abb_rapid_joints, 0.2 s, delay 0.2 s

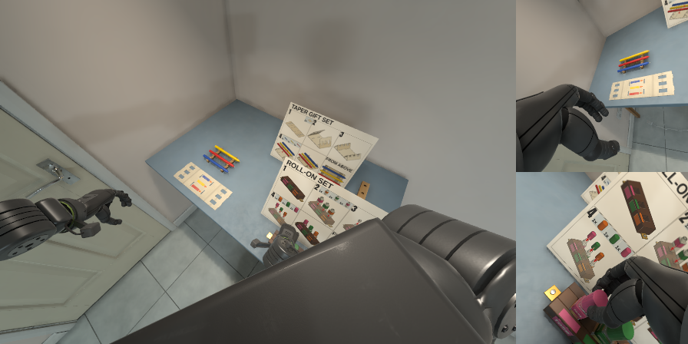R joints -38 6 -25 127 -46 -80 77, 240 -174 95, 0 0 -100, 64 -77 0, 16, tips 13 24 104, 20 53 106, 5 52 105, -9 36 47, -18 35 43. L joints 110 78 -126 135 52 -49 52, 423 243 320, 0 0 -100, -94 33 0, 36, tips 13 -15 104, 20 -63 105, 6 -63 105, -8 -34 55, -18 -32 50. Torso joints 939. Base. Camera 118 -25 759, 53 -22 -82, -38 -92 0
T_ROB_R: MoveAbsJ [-37.6,6.5,-25.1,126.8,-46.1,-80.4,77.2], vmax, fine, tool0;
T_ROB_R: g_MoveTo 16.1;
T_ROB_R: Set_thumb [13.4,23.5,104.3];
T_ROB_R: Set_index [20.1,52.6,105.9];
T_ROB_R: Set_middle [4.6,51.9,104.9];
T_ROB_R: Set_ring [-8.7,36.2,46.9];
T_ROB_R: Set_little [-18.3,35.2,43.0];
T_ROB_L: MoveAbsJ [109.7,78.1,-125.5,135.2,52.0,-48.7,51.6], vmax, fine, tool0;
T_ROB_L: g_MoveTo 35.8;
T_ROB_L: Set_thumb [12.6,-15.0,104.3];
T_ROB_L: Set_index [20.0,-63.5,105.3];
T_ROB_L: Set_middle [5.7,-63.4,105.3];
T_ROB_L: Set_ring [-8.3,-33.9,55.3];
T_ROB_L: Set_little [-17.9,-32.5,49.8];
Set_torso [939.3];
Set_base [0.0,0.0,0.0];

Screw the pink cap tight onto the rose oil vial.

T_ROB_R: MoveAbsJ [-38.8,5.5,-24.1,127.3,-46.2,-78.2,74.6], vmax, fine, tool0;
T_ROB_R: g_MoveTo 19.7;
T_ROB_R: Set_thumb [14.3,22.3,104.4];
T_ROB_R: Set_index [20.4,55.4,106.6];
T_ROB_R: Set_middle [4.6,54.4,105.0];
T_ROB_R: Set_ring [-9.0,35.5,47.2];
T_ROB_R: Set_little [-18.0,35.2,43.2];
T_ROB_L: MoveAbsJ [109.9,78.1,-125.5,135.3,52.2,-48.8,51.5], vmax, fine, tool0;
T_ROB_L: g_MoveTo 35.6;
T_ROB_L: Set_thumb [12.7,-14.6,104.3];
T_ROB_L: Set_ring [-8.3,-34.0,55.3];
T_ROB_L: Set_little [-17.3,-32.3,49.5];
Set_base [0.1,0.0,0.0];
